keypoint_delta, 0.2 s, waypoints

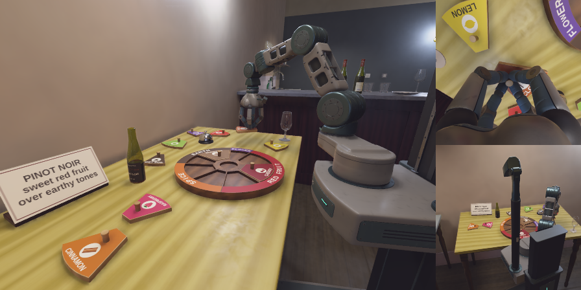R 166 237 1057, 0 100 1, -95 0 31, 7, tips 0 -12 156, 14 0 156, 0 14 156, -12 0 157. Base. Camera 342, 0 31 95, 100 0 0

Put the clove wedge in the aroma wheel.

R480500440494500506506500494t500510495i480500488m500482489r520500488 B500500500
